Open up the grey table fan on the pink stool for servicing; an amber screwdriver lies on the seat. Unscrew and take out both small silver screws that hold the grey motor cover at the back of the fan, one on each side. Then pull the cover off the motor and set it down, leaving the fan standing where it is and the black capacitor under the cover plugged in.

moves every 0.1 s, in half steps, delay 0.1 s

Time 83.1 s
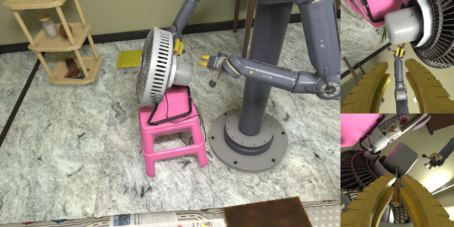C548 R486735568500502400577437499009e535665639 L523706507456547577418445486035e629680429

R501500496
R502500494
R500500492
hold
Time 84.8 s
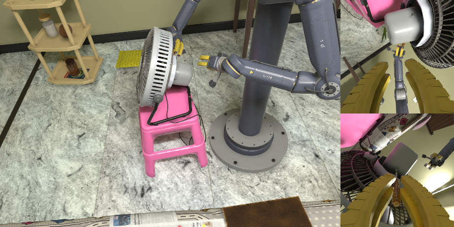C548 R486735568500501400577437499009e536665638 L523706507456547577418445486035e629680429

R500500492
hold
hold
R501500498
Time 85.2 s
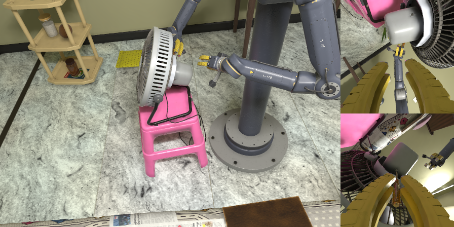C548 R486736568500501400577437499010e536665638 L523706507456547577418445486035e629680429

R499500502
R499498504
R497494503
hold
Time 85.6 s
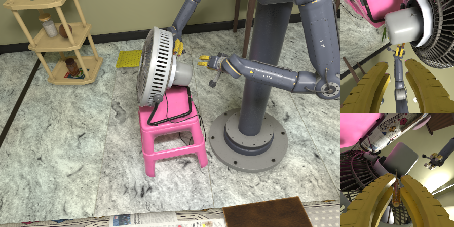C548 R486735568500501400577437499009e535665638 L523706507456547577418445486035e629680429

hold
hold
R502502499501500490500
R507504498501500482500
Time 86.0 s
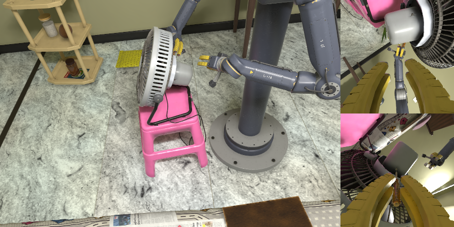C548 R486735568500502400577436499009e535664639 L523706507456547577418445486035e629680429

R505504497500500485500
R503502497
R500500494
R500500492
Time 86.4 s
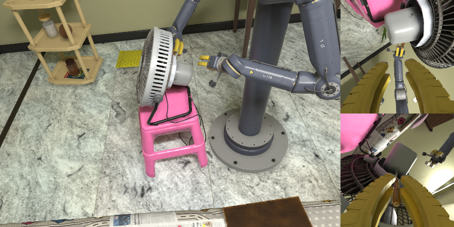C548 R487735568500501400571430499009e536665639 L523706507456547577418445486035e629680429

R500500492
hold
hold
R501500498
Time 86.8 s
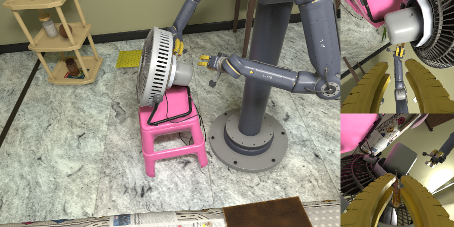C548 R487736568500501400571430499010e536665639 L523706507456547577418445486035e629680429

R499500502
R499500502
hold
R500500500
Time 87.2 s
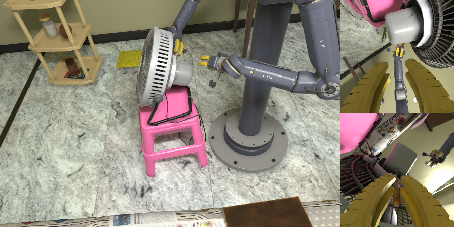C548 R487736568501502400571430499009e535665638 L523706507456547577418445486035e629680429

R499500498
R500502494
R500500492
R500500492
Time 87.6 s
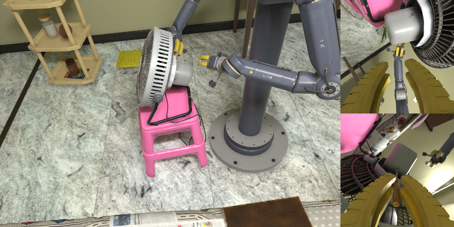C548 R486736568500501400572430499010e535665638 L523706507456547577418445487035e629680429

hold
hold
R501500498
R501500504
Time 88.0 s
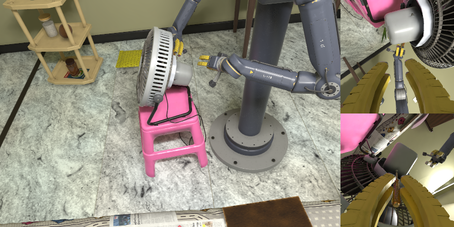C548 R486736568500501400571430499010e536665638 L523706507456547577418445486035e629680429

R500500506
R500500506
hold
R499500502
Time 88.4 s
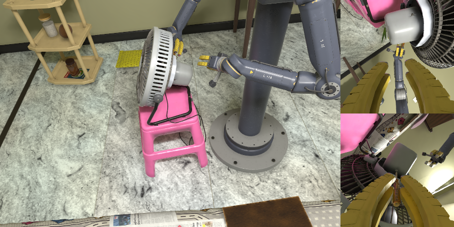C548 R487736569501501400572430499009e535665638 L523706507456547577418445486035e629680429

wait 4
R501498498
hold
R499500496
hold
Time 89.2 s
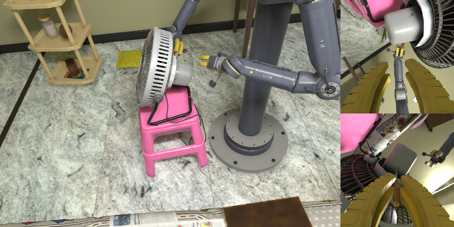C548 R487736569501502400572430499009e536665639 L523706507456547577418445486035e629680429

R499500496
R502500494
R500500492
R500500494
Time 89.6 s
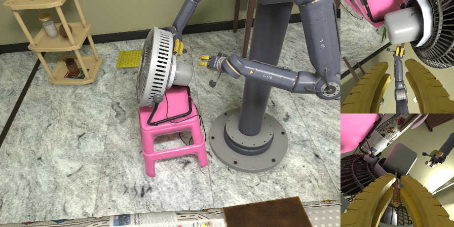C548 R486736568501502400572430499009e535665638 L523706507456547577418445486035e629680429

hold
hold
R499500496500500531500
R495502497501500565500
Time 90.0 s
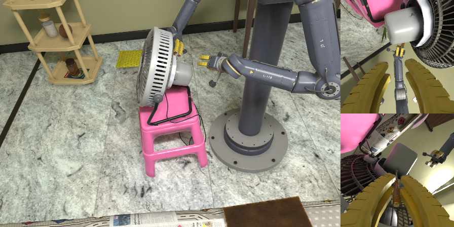C548 R486736567500502400572430499010e535665638 L523706507456547577418445486035e629680429

R491504495499498587500
R488504497499498595500
R488502497499498603500
R488500497500498608500
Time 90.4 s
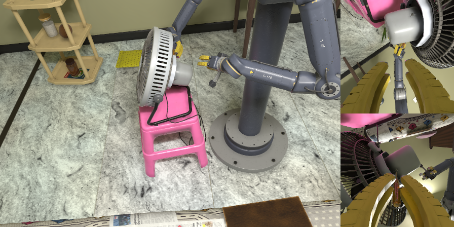C548 R485736567500502400597477500010e536667636 L523706507456547577418445486035e629680429

R486498496499498613500
R488494497500498616500e496502491
R489494495499498618500
R491490495501498620500
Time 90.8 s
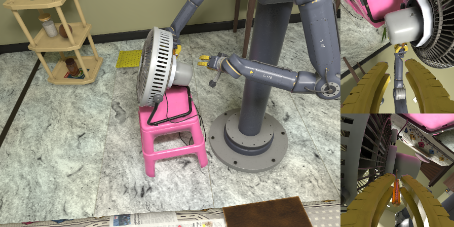C548 R482736567500502400585553501010e536668633 L523706507456547577418445486035e629680429

R493486496501498620500
R497486497499498618500
R497486497500496616500
R501488496499498612500
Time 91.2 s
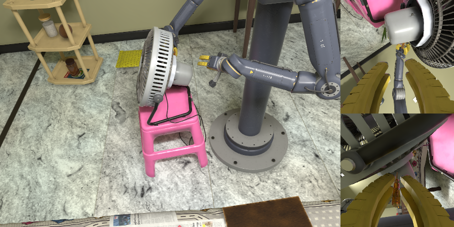C548 R481733567501502400517598503010e538668635 L523706507456547577418445486035e629680429

R503488497498498607500
R507488496500498601500
R507490496500498593500
R507492498499498581500
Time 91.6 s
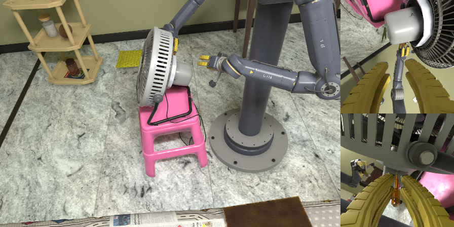C548 R481731567501503400445583502010e542669637 L523706507456547577418445486035e629680429

R506498502498500547500
R500498506499500510500
R497500510501500482500
R495502511501500465500
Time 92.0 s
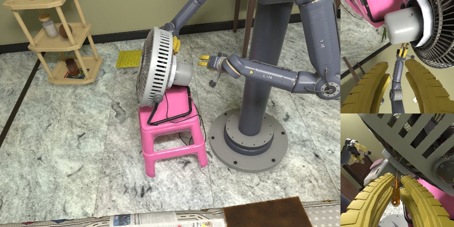C548 R482730568500503400420559501009e544670639 L523706507456547577418445486035e629680429

R495506505499500448500
R496506501500502432500
R494508500501502419500
R498510501501502411500
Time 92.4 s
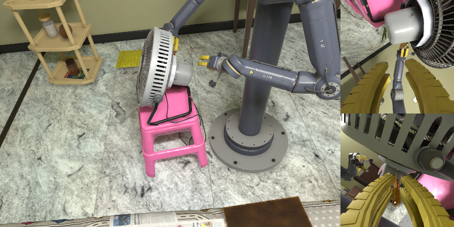C548 R481731569501502400445583502009e541669637 L523706507456547577418445486035e629680429

R496512499501502405500
R498514499500502399500
R502514499499504394500
R506512500500504390500
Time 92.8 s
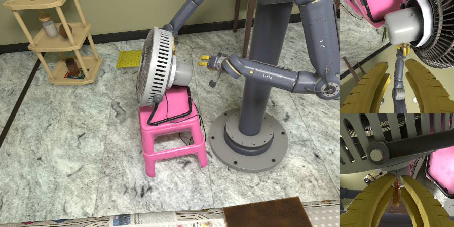C548 R480733569501502400509600502009e538669635 L523706507456547577418445486035e629680429

R508512502501502388500e488492499
R508510502501502388500
R509508498500502390500
R513506499500502390500
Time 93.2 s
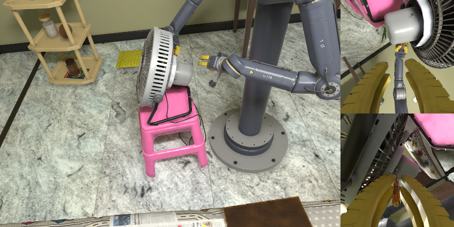C548 R482736569500502400577564501009e536668634 L523706507456547577418445486035e629680429

R513502499500502390500
R512498501501502395500
R513498499500502401500
R511496499500502407500
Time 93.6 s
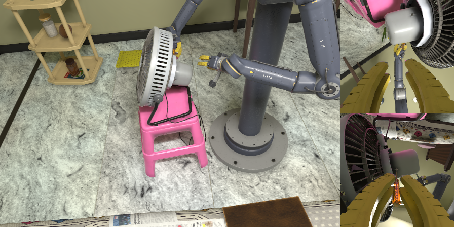C548 R484736569500502400600493500009e536667636 L523706507456547577418445486035e629680429

R510494501501502413500
R506496502500500423500
R504498499498500452500
hold
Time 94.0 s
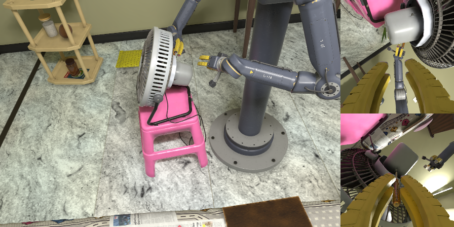C548 R486736569500502400577436499009e536665639 L523706507456547577418445486035e629680429

R502498501501500498500
hold
hold
hold
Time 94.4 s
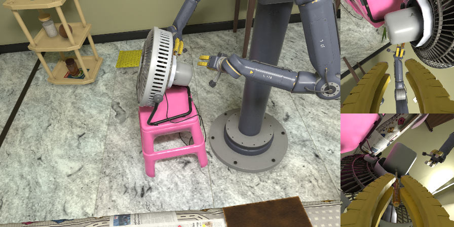C548 R487735569500502400571430499009e536664639 L523706507456547577418445486035e629680429

R500502500
R501502498
R499502496
R499500496
R499500496
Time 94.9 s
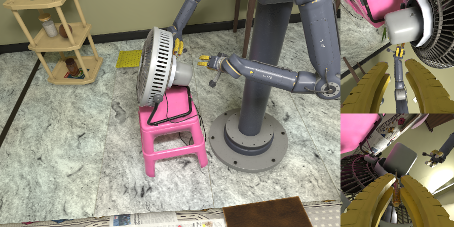C548 R487736569500502400571430499009e536665639 L523706507456547577418445486035e629680429

R500500494
R500500492
R502500492
hold
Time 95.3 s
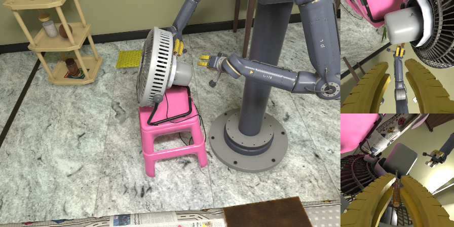C548 R486736568500502400572430499009e536665639 L523706507456547577418445486035e629680429

hold
R499500496
hold
R501498496501500504500
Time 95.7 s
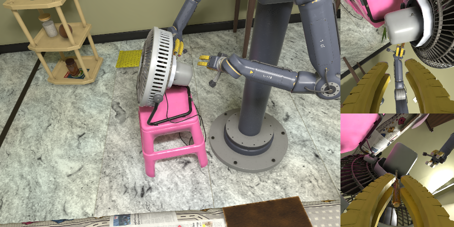C548 R487736567500502400572430499010e536665639 L523706507456547577418445486035e629680429

R499502496500500531500
R495504497500498562500
R491504495500498585500
R489504495499498595500
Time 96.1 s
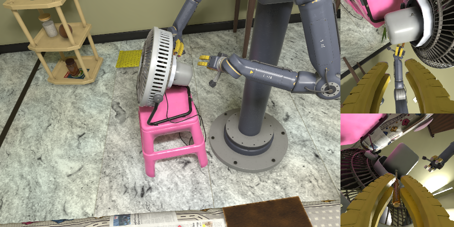C548 R486736568500502400585447499010e536666638 L523706507456547577418445486035e629680429

R488504497499498603500
R486500496500496608500
R486496496500496614500
R488494497500498616500
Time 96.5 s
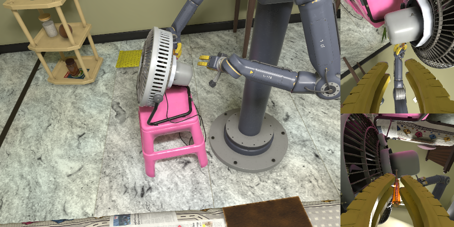C548 R484736568500502400599515501010e537668634 L523706507456547577418445486035e629680429

R488492497499498618500
R491490495499498620500e500500500
R491488495498496622500
R497488497499498620500
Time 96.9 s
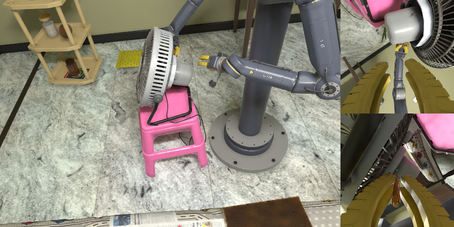C548 R481735568501502400556583502010e537668634 L523706507456547577418445486035e629680429

R499486496500498616500
R501486496499498612500
R503486497501498606500
R505490497498498599500
